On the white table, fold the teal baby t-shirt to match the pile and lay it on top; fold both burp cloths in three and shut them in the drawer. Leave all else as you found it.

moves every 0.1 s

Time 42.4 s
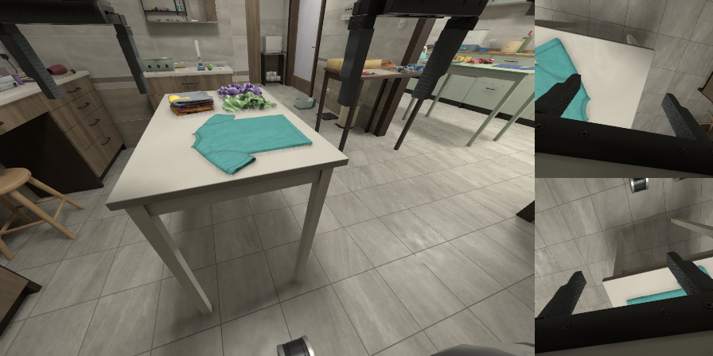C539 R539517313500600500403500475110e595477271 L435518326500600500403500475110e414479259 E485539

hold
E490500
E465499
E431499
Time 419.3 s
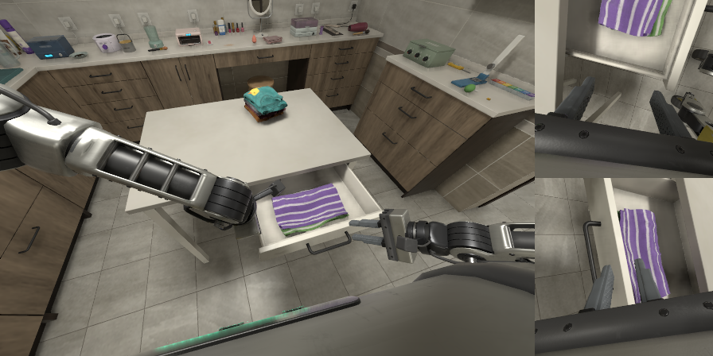C552 R558621298436566538478436574030e627526252 L488612305509594532525529408075e418529293 E488552

R495505487505498505500e501505506 L476493492497500501500
R496507489506500502500 L476494492497500501505
R498508492507502500500 L476493491497500501500
R499510493507503499500 L476493491498499501506
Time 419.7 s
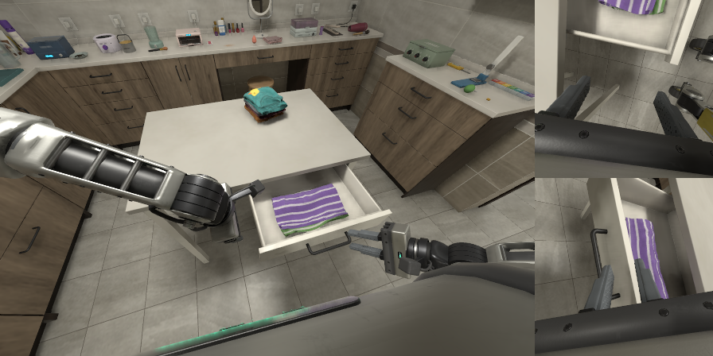C552 R557623293432560543481430568030e627529254 L479609301508595529525526407086e408525288 E488552

R498512493506502499500 L476493491498499501500
R498513493506502499500 L476493492497500502506
R499515493506502499500e493518524 L476493492497500502500e480488486
R499516495506502500500e492522520 L476493491497500501506e481488483
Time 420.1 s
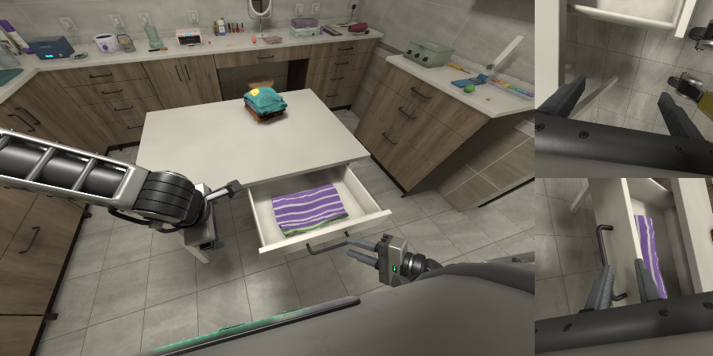C552 R556629290435556551483423562030e625535264 L468606298506597525525523406098e398521281 E488552

R499517495506502500500e492525516 L476493491497500501500e481490482
R499518497507503500500e491526513 L476494492497500501506e481491480
R499518499506503500500e491526509 L476494492497499501500
R499518499506502500500e491525506 L477493491498499501500
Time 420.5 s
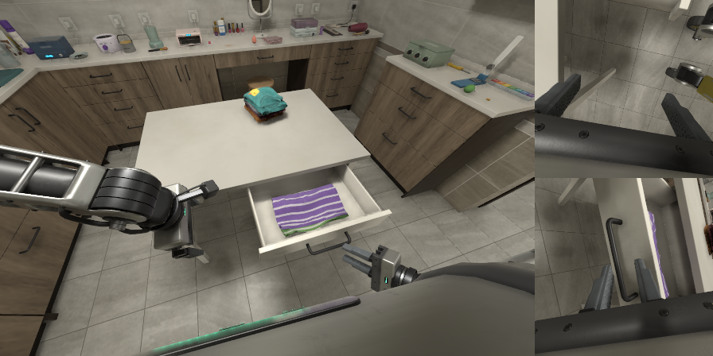C552 R556638288437550560485417554030e621547270 L456603293505598520525519405110e389517272 E488552

R499513499504501500500e494517503 L484495494499500501500
hold
hold
hold
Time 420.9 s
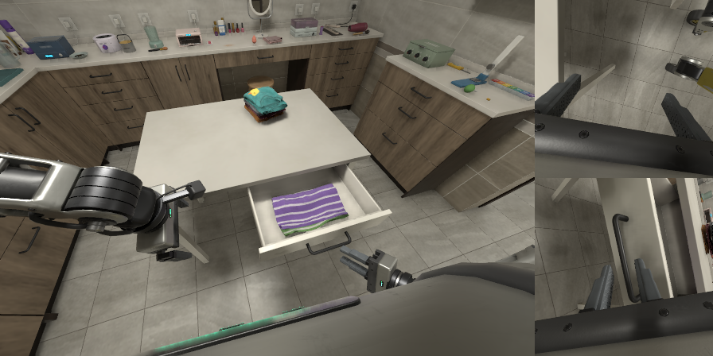C552 R555641288438548562486415551030e619551271 L452601292504598519525518405110e386516268 E488552

hold
hold
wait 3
R495504506
R490509511501501499500e496510501
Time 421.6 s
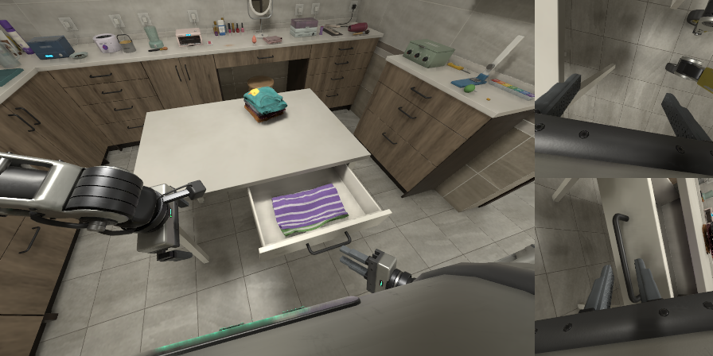C552 R555641289438548562486415551030e619552271 L452601292504598520525518405110e386516268 E488552

R488509512
R490508510
R492506509501500500500
R493505507
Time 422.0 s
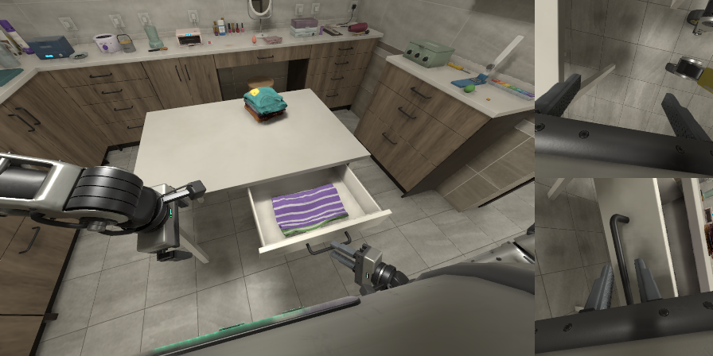C552 R550645294439547563485415550030e617556272 L452601292504598520525518405110e386516268 E488552

R495504505500501500500
R497502503500501500500
hold
hold
